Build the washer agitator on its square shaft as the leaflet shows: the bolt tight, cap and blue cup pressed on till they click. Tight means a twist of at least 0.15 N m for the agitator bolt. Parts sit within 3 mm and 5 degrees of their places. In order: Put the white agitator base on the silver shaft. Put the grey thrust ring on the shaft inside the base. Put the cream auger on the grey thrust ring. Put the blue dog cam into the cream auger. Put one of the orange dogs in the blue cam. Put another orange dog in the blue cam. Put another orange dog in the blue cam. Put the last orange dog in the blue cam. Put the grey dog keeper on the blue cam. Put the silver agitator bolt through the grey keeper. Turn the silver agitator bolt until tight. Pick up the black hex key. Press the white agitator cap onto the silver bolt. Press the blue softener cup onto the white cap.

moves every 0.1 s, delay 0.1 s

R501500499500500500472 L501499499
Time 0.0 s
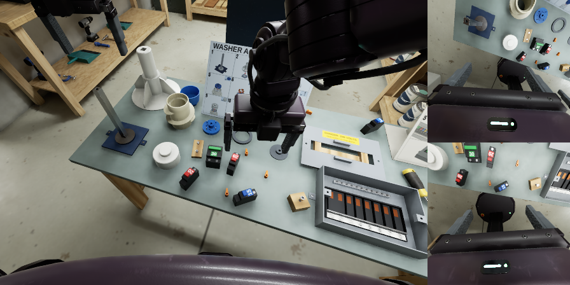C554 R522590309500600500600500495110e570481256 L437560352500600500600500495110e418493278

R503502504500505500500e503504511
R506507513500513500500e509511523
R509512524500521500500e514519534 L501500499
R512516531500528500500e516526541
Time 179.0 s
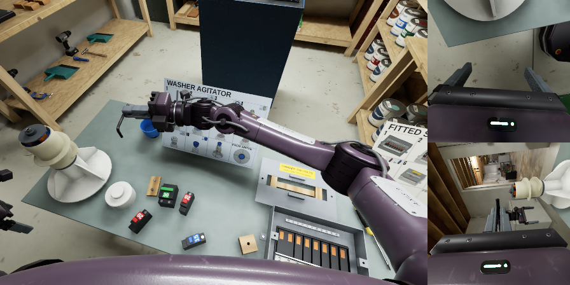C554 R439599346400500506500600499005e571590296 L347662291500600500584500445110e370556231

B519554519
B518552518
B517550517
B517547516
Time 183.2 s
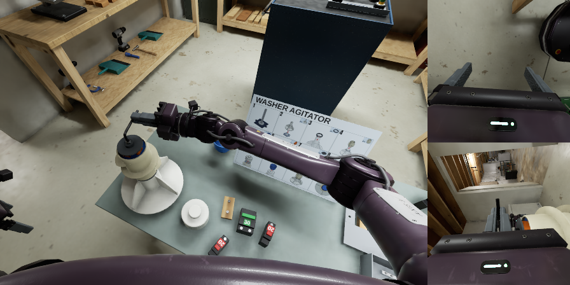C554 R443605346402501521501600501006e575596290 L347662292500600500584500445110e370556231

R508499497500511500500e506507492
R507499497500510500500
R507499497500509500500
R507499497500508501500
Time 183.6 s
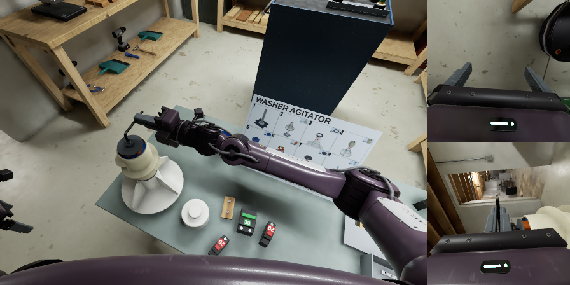C554 R445605346407501538501600501006e578600285 L348662292500600500584500445110e370555231

R506499497500507501500
R505499497500505500500
R504499497500503500500
hold
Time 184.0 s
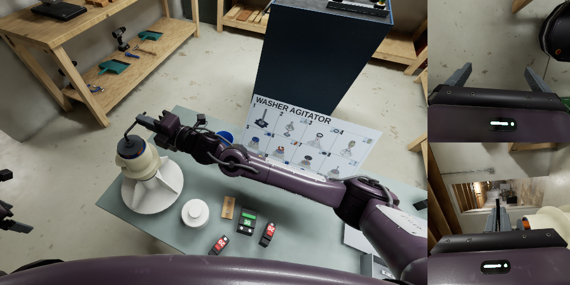C554 R447605345412501547501600501005e579603282 L348662292500600500584500445110e370556231

hold
R501499499500496500500
R499499500500492500500
R498499500500491500500
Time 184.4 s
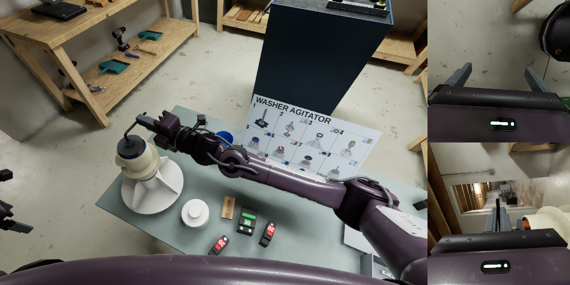C554 R447605345411501546501600500006e579603283 L348662292500600500584500445110e370556231

R497498500500491500500
R498496500
R500494499500498500500
R501492499
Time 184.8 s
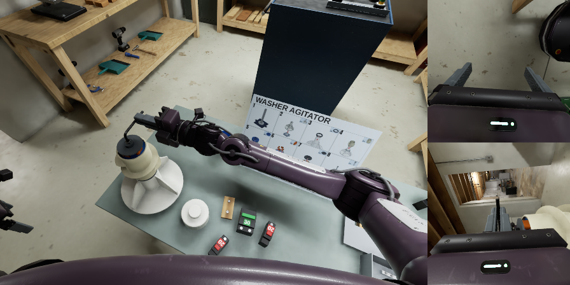C554 R445605346407501536501600500005e578600286 L347662292500600500584500445110e370555231

R501492499
R501494499
hold
hold
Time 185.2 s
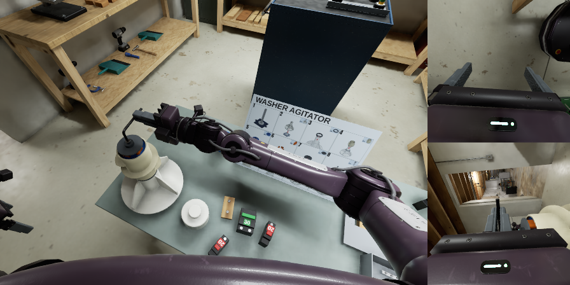C554 R445602346406501535501600500005e578599286 L347662292500600500584500445110e370556231

hold
R507485497501500499500e507491504
R517474494501500498500e518485505
R536489488503500493500
R552510483505499488500
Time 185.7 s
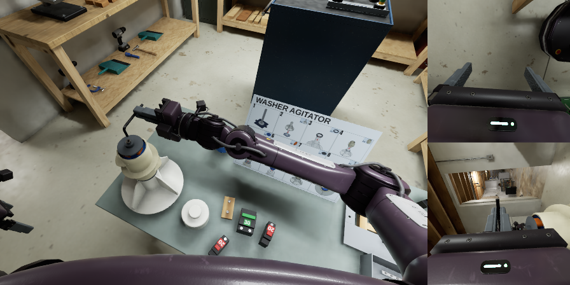C554 R449596345407502536503600501005e583596287 L348662292500600500584500445110e370555231

R560518481505499486500
R561521480505498485500e549476476
R560523480505497485500e545472474
R559522481505497485500e540473470
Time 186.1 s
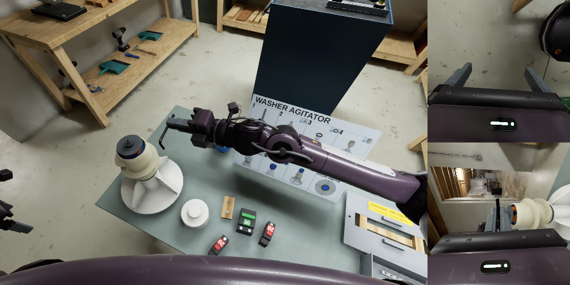C554 R473603337408519535523597509005e604588278 L347662292500600500584500445110e369556231

R559522481505497485500e536472467
R561522481505496486500e532471465
R561522480504496486500e528471463
R561522480504496485500e522472463
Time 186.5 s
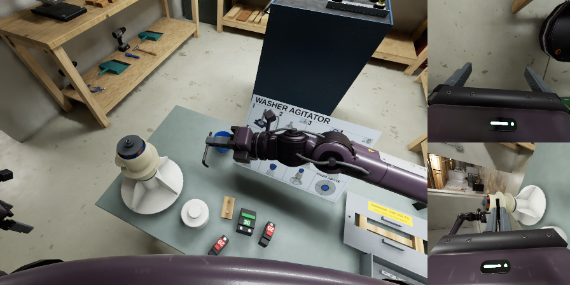C554 R499612329413536533543588517005e621575262 L347662292500600500584500445110e369555231

R561522481504495485500e518472463
R561522481504494486500e513474465
R562522481504494486500e510474465
R562522480503494486500
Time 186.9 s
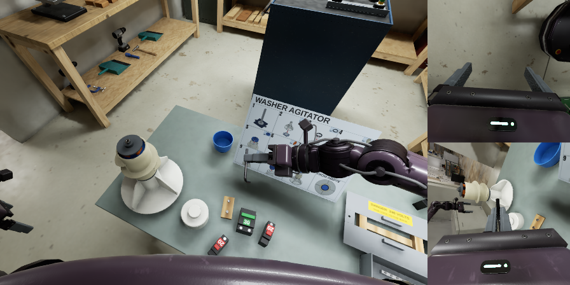C554 R526622321421553531560575526005e630562246 L347662292500600500584500445110e369556231

R562521480503493486500
R562522480503493486500
R563522481503493486500
R563521481502493486500
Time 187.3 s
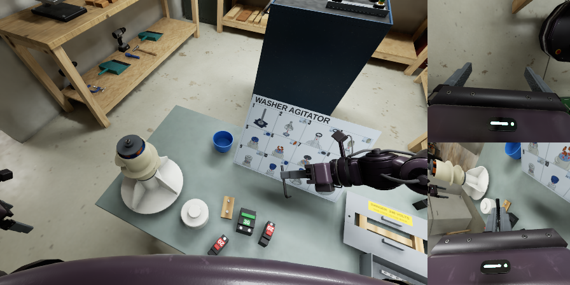C554 R553631313431567527572560536005e631552232 L347662292500600500584500445110e369555232

R562521480502492486500
R562521480502492486500
R562521480501492487500
R562520480500492487500
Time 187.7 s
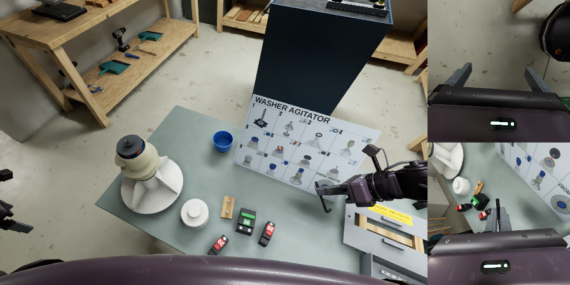C554 R580641304444580522578542547005e631546224 L347662292500600500584500445110e369555232

R562520480500491487500
R561520481500491487500
R561520481500491486500
R562520480500491486500
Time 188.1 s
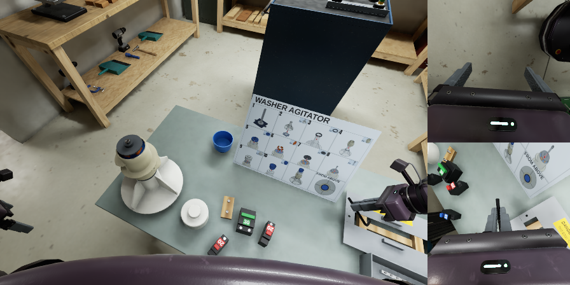C554 R608650296458589516577527557005e630543223 L347662292500600500584500445110e369555232

R562519480499491487500
R562519480499491488500
R561519481498490488500
R561519481498490487500
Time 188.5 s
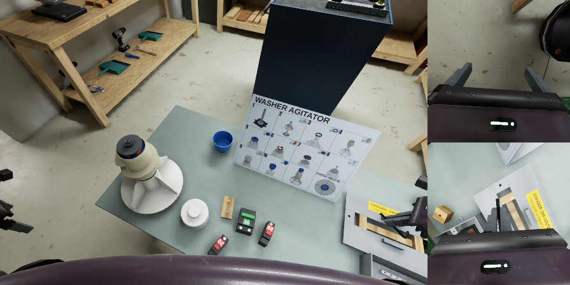C554 R635659287474596510572513568005e630545225 L347662292500600500584500445110e369555232

R559518481498491488500
R555517482498491489500
R547514485498492490500
R539511488498494492500
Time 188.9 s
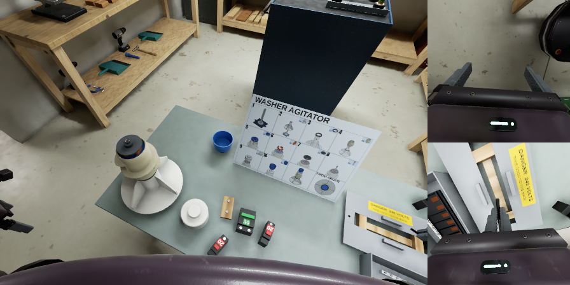C554 R661667279490599504563503578005e631551230 L347662292500600500584500445110e369555232

R530508490498496494500
R521506493498497495500
R511503496499498497500
hold
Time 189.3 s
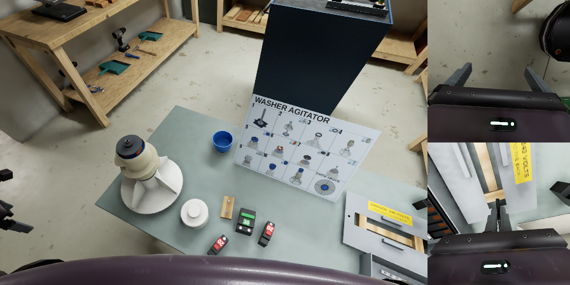C554 R675671274499600500557500582005e631557234 L347662292500600500584500445110e369555232

hold
hold
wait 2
R499500500
R499500501
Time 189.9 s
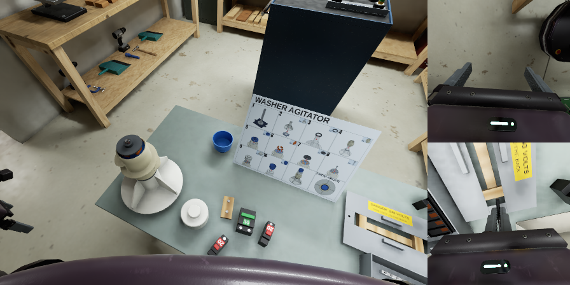C554 R676672274500600500556500583005e631557234 L347662292500600500584500445110e369555232

hold
hold
R499499499
hold
B499498500
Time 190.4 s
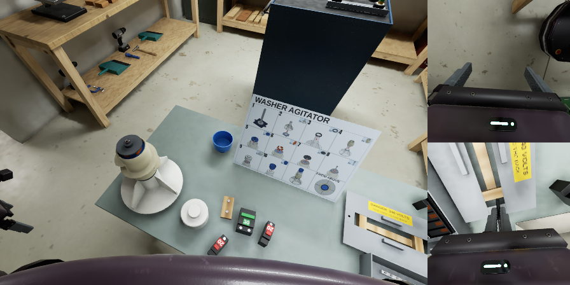C554 R676672275500600500556500583005e631557234 L347662292500600500584500445110e369555232

B495492500
B490483500
B484474500
B479466500
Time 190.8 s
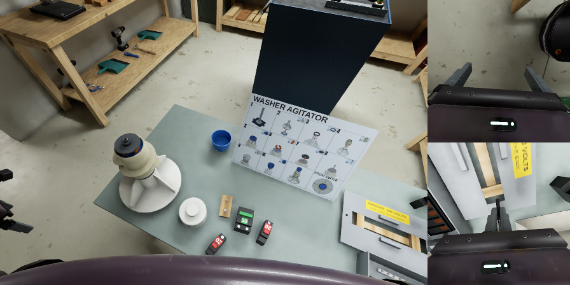C555 R677671274500600500556500583005e632557233 L347663291500600500584500445110e370555231

B475459499
B472453499
B470449500
B468446500
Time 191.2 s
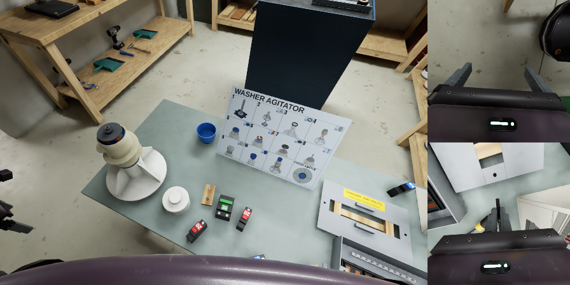C554 R676672274500600500556500583005e634557232 L347662292500600500584500445110e372556229

B466444499
B466443499
B467445500
B469448500
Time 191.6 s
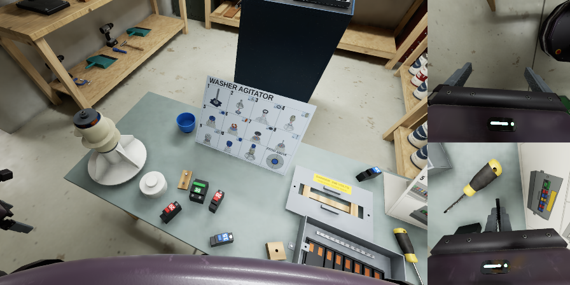C554 R676672275500600500556500583005e631557234 L347662292500600500584500445110e369555232

B471452500
B474457500
B478463500
B483470499
